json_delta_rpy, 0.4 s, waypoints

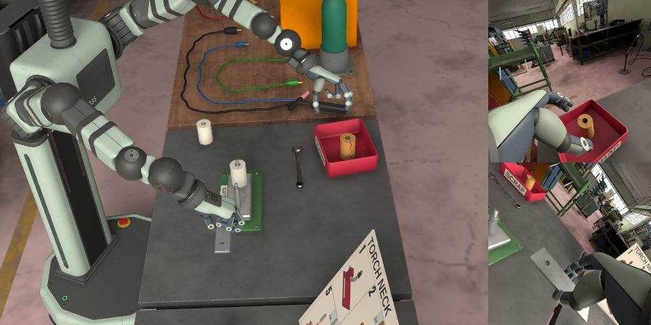R 663 -328 139, 0 1 -100, 91 41 1, 26, tips 14 19 104, 19 58 105, 6 58 105, -8 36 47. L 740 153 141, 27 -50 -82, -88 -47 0, 62, tips 12 -2 104, 20 -77 106, 5 -77 105, -9 -34 55. Base. Camera 1237 -1260 1247, -36 67 -65, 91 41 -8

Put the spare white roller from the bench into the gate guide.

{"right": {"position": {"x": 0.0, "y": 1.0, "z": 1.0}, "grip": 0.14, "thumb": {"thumb_x": 1.5, "thumb_y": 21.1, "thumb_z": -6.1}, "index": {"index_x": -1.2, "index_y": -12.0, "index_z": -3.6}, "middle": {"middle_x": -0.7, "middle_y": -9.3, "middle_z": -3.2}, "ring": {"ring_x": 0.0, "ring_y": 0.0, "ring_z": -0.1}}, "left": {"position": {"x": -144.2, "y": -16.1, "z": 1.2}, "rotation": {"roll": 0.6, "pitch": 0.7, "yaw": -20.3}, "thumb": {"thumb_x": 0.0, "thumb_y": 0.1, "thumb_z": 0.0}, "index": {"index_x": -0.1, "index_y": 0.5, "index_z": -0.1}, "middle": {"middle_x": 0.0, "middle_y": -0.2, "middle_z": 0.0}, "ring": {"ring_x": 0.0, "ring_y": 0.0, "ring_z": 0.1}}, "base": {"forward": -0.2, "left": 0.0, "turn_left": 0.0}}
